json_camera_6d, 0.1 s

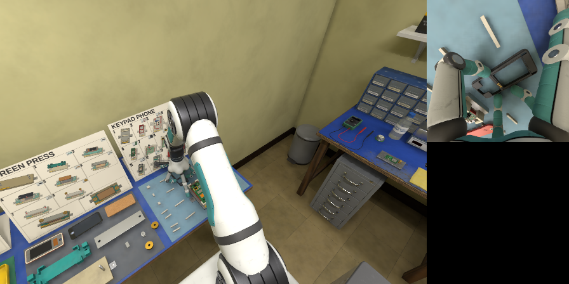R -162 179 1043, 0 72 69, 75 -45 48, 50, tips 0 -33 134, 113 -37 129, 19 27 134, -19 27 134, -111 -36 131. Base. Camera 849, 0 -73 -69
{"arm": {"position": [-0.162, 0.179, 1.043], "rotation": [-0.658, -0.520, 0.544, 0.753, -0.453, 0.478], "gripper": 0.050, "thumb": [0.000, -0.033, 0.134], "index": [0.113, -0.037, 0.129], "middle": [0.019, 0.027, 0.134], "ring": [-0.019, 0.027, 0.134], "little": [-0.111, -0.036, 0.131]}, "base": [0.000, 0.000, 0.000]}

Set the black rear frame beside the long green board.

{"arm": {"position": [-0.162, 0.179, 1.043], "rotation": [-0.658, -0.519, 0.546, 0.753, -0.454, 0.476], "gripper": 0.048, "thumb": [0.000, -0.032, 0.135], "index": [0.110, -0.036, 0.132], "middle": [0.019, 0.025, 0.134], "ring": [-0.019, 0.025, 0.134], "little": [-0.111, -0.036, 0.131]}, "base": [0.000, 0.000, 0.000]}
